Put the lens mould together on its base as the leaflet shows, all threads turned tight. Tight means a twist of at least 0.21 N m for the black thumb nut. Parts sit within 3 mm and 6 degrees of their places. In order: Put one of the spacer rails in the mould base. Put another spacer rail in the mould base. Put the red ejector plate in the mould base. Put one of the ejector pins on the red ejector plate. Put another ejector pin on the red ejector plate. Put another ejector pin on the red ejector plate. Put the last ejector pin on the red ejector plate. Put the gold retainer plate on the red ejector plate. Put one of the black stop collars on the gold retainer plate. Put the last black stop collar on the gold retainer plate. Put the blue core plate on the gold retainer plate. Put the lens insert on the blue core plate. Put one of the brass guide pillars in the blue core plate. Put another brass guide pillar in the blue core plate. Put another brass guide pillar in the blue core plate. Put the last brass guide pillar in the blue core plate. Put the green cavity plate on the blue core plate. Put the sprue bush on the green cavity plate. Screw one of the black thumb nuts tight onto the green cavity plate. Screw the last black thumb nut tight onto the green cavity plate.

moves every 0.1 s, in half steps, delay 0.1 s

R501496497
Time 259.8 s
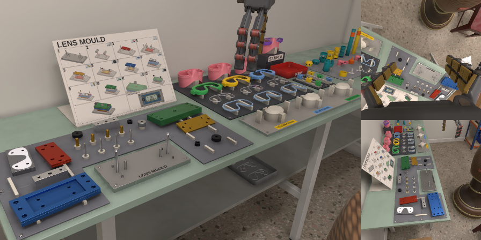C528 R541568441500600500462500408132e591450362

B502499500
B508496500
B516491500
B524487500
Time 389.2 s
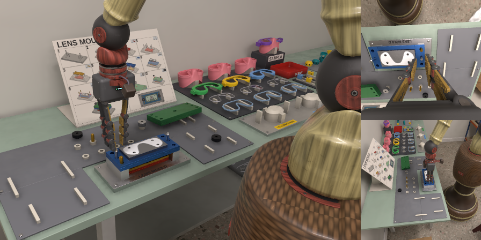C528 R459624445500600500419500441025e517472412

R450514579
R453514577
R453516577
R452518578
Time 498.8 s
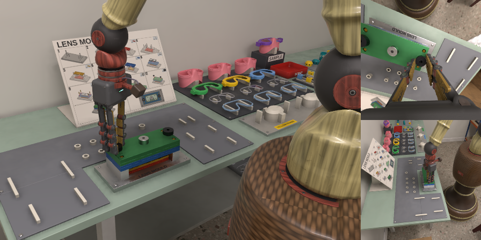C528 R460625443500600500440500420030e518474411

R504498498500610500500
R504498498500608500500
R504498498500608500500
R503498496500610500500
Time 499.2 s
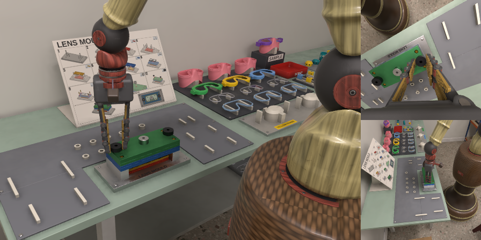C528 R460625443499600500401499489030e518474411

R503498496500610500500
R503498496500608500500
R503498496500608500500
R503498496500608500500
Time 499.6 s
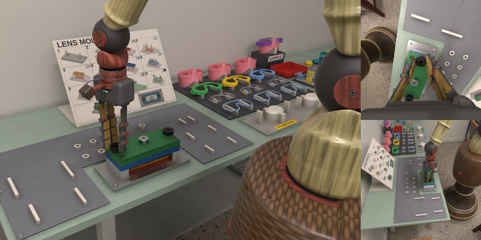C528 R461626443499600500425499566030e518474411

R501498497500610500500
R501498497500610500500
R501498497500602500500
R501498497500562500500
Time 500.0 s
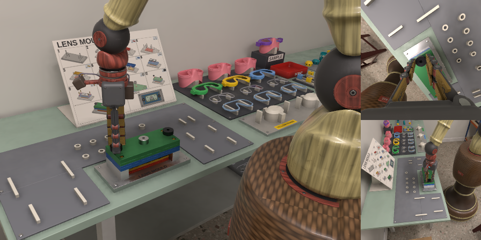C528 R461626442499600500497500600030e518474411

R501498497500522500500
hold
hold
R502498499500498500510
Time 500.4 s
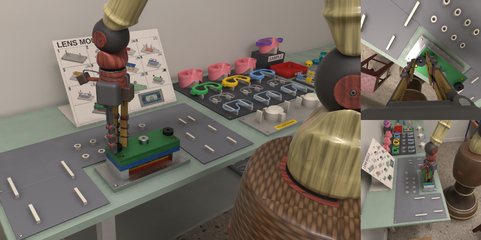C528 R461626442499600500525500597030e518474411

R502498499500498500509
hold
hold
hold
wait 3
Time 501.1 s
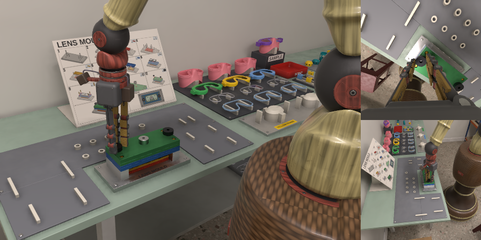C528 R461626442500600500525500597033e518474411

hold
hold
R502496499500494500500
R502496499500456500500
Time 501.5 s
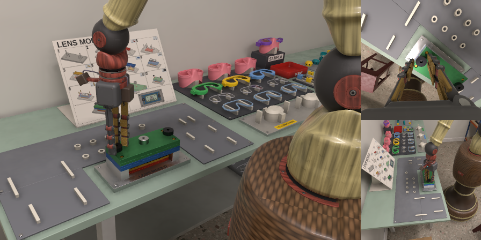C528 R461626442500600500524500597039e518474411

R501496502500414500500
R501496502500394500500
R503498501500390500500
R503498501500390500500
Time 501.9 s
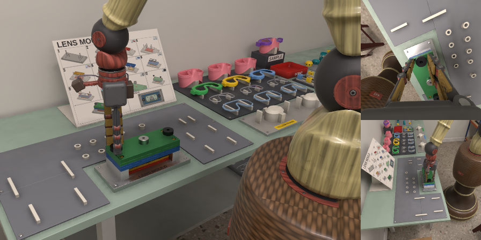C528 R461626442500600500462500592039e518474411

R503496501498392501500
R501496502498392501500
R501498502500392500500
R503498501500392500500
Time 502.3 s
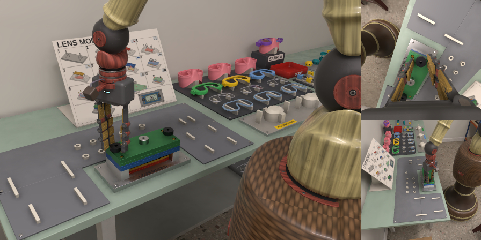C528 R460626442499600500406499535039e518474411

R502496499500390500500
R502496499500390500500
R500496500500392500500
R500498500500392500500
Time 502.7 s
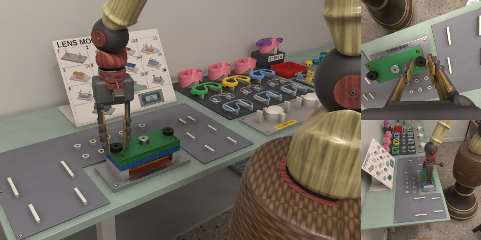C528 R460626442500600500411500455039e518474411

R502498499500392500500
R502498499500392500500
R502496499500390500500
R502496499500390500500
